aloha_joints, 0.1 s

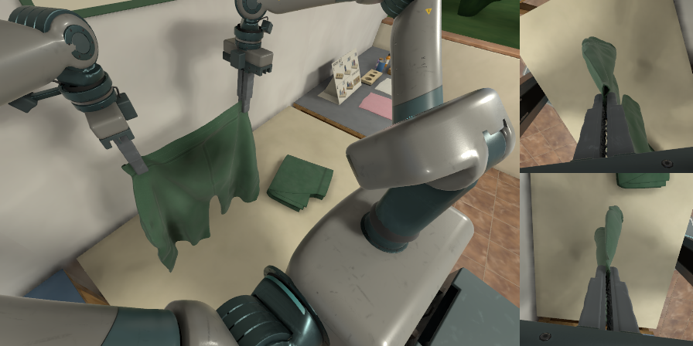R joints 144 23 -125 99 -39 75 135, 534 -96 568, -1 8 -100, -99 -17 0, 3. L joints 146 44 -120 111 132 -85 141, 479 229 568, -1 -9 -100, 100 -8 0, 3. Torso joints 836. Base. Camera 58 263 955, 48 -45 -75, -64 -77 5
[2.547, 0.766, -2.102, 1.944, 2.309, -1.482, 2.467, 0.03, 2.519, 0.398, -2.185, 1.729, -0.680, 1.310, 2.349, 0.03, 0.836, 0.000, 0.000, 0.000]

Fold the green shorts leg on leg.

[2.548, 0.766, -2.102, 1.944, 2.310, -1.483, 2.467, 0.00, 2.519, 0.399, -2.185, 1.729, -0.679, 1.311, 2.348, 0.00, 0.836, 0.000, 0.000, 0.000]
